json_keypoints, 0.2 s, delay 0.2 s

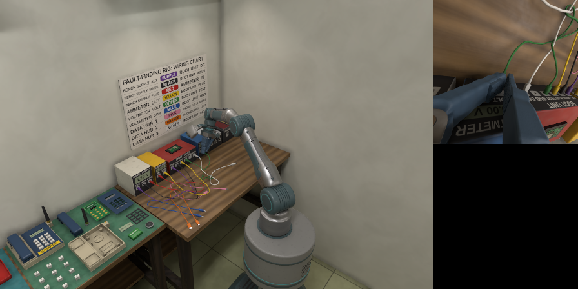R 680 -203 55, 1 35 -94, 2 94 35, 2. Base. Camera -455 1008 1087, 56 -66 -51, -77 -64 -1
{"arm": {"points": [678.3, -244.8, 167.7, 679.5, -213.5, 51.4, 679.9, -192.9, 59.0]}, "base": [0.0, 0.0, 0.000]}

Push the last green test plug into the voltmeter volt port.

{"arm": {"points": [676.7, -243.6, 167.8, 677.8, -220.3, 48.4, 678.4, -183.7, 61.9]}}
